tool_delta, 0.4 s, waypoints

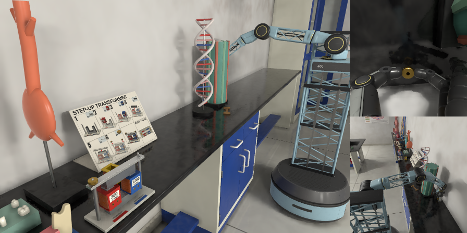R 327 568 2154, 0 100 1, -69 0 -73, 25, tips 0 -27 158, 30 107 170, 0 22 160, -30 107 170. Base. Camera 594, -1 34 94, 100 2 0

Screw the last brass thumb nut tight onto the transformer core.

R500501483500500500486t500504499i500492505m500492497r500489506 B500500500
